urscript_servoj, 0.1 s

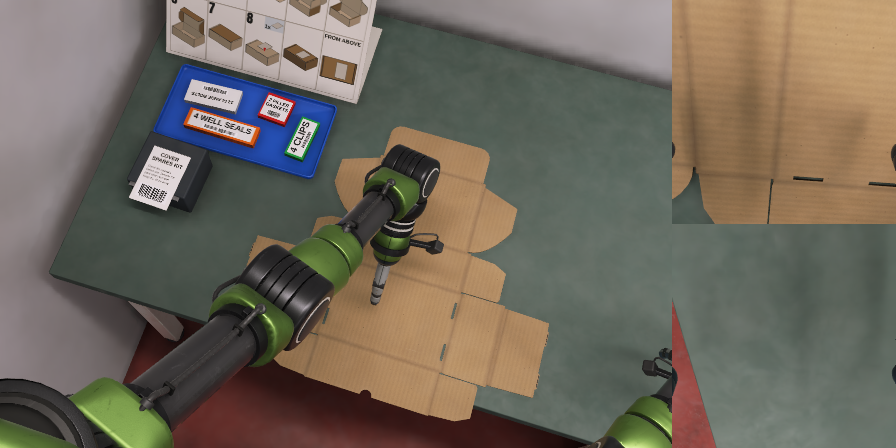R joints 30 27 54 -20 -115 -33, 477 -485 929, 0 0 -100, 100 0 0, 126, tips 0 -75 146, 12 73 147, -12 73 147. L joints -19 43 25 12 -106 18, 567 29 929, 0 0 -100, -100 0 0, 126, tips 0 75 145, 12 -74 147, -12 -74 147. Torso joints 823. Base. Camera 140 -11 2218, 34 11 -94, 30 -95 0
servoj([0.5156, 0.4668, 0.9404, -0.3568, -2.0105, -0.5688]) # right
rq_move(0) # right
set_thumb([0.000, -0.075, 0.146]) # right
set_index([0.012, 0.073, 0.147]) # right
set_middle([-0.012, 0.073, 0.147]) # right
servoj([-0.3311, 0.7523, 0.4339, 0.2177, -1.8501, 0.3182]) # left
rq_move(0) # left
set_thumb([0.000, 0.075, 0.145]) # left
set_index([0.012, -0.074, 0.147]) # left
set_middle([-0.012, -0.074, 0.147]) # left
set_torso([0.823])
set_base([0.000, 0.000, 0.0000])

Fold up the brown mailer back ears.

servoj([0.4899, 0.3702, 1.0886, -0.3375, -1.9180, -0.6771]) # right
rq_move(10) # right
set_thumb([0.000, -0.070, 0.146]) # right
set_index([0.012, 0.069, 0.147]) # right
set_middle([-0.012, 0.069, 0.147]) # right
servoj([-0.2968, 0.6345, 0.6584, 0.1297, -1.8996, 0.1029]) # left
rq_move(24) # left
set_thumb([0.000, 0.064, 0.148]) # left
set_index([0.012, -0.066, 0.148]) # left
set_middle([-0.012, -0.066, 0.148]) # left
set_base([0.000, 0.000, 0.0003])
